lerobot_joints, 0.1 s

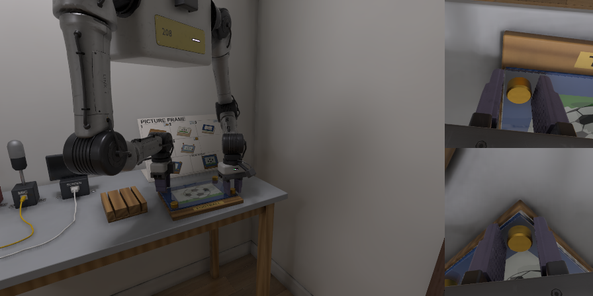R joints 5 11 -113 99 0 -87 -94, -64 24 39, 0 0 -100, -44 90 0, 33. L joints -11 29 -52 111 8 -80 21, 176 137 40, 0 0 -100, -57 -82 0, 33. Torso joints 654. Base. Camera 567 -555 398, -51 82 -25, 85 53 0
{"right_j1.pos": 4.7, "right_j2.pos": 10.6, "right_j3.pos": -112.7, "right_j4.pos": 98.8, "right_j5.pos": 0.2, "right_j6.pos": -87.3, "right_j7.pos": -93.8, "right_grip.pos": 35, "left_j1.pos": -11.0, "left_j2.pos": 29.3, "left_j3.pos": -52.2, "left_j4.pos": 110.6, "left_j5.pos": 8.3, "left_j6.pos": -80.5, "left_j7.pos": 21.4, "left_grip.pos": 35, "t1.pos": 654.5, "forward.pos": 0.0, "left.pos": 0.0, "turn_left.pos": 0.0}

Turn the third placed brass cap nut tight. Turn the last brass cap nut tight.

{"right_j1.pos": 12.4, "right_j2.pos": 6.7, "right_j3.pos": -122.5, "right_j4.pos": 98.9, "right_j5.pos": 6.8, "right_j6.pos": -86.7, "right_j7.pos": -115.0, "right_grip.pos": 35, "left_j1.pos": -18.2, "left_j2.pos": 23.2, "left_j3.pos": -41.5, "left_j4.pos": 110.6, "left_j5.pos": 4.1, "left_j6.pos": -81.6, "left_j7.pos": 42.3, "left_grip.pos": 35, "t1.pos": 654.5, "forward.pos": 0.0, "left.pos": 0.0, "turn_left.pos": 0.0}
